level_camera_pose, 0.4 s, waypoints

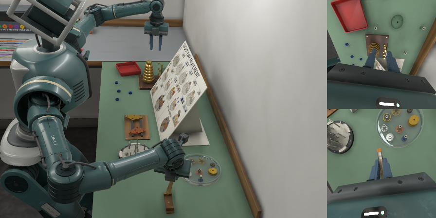R 77 865 924, 9 87 48, 98 1 -20, 10. L 1 762 1706, 1 100 -1, 100 -1 -7, 30. Base. Camera 935, 3 55 84, 100 -5 0
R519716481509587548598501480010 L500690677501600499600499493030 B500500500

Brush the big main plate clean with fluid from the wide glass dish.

R525713485512598518578501438000
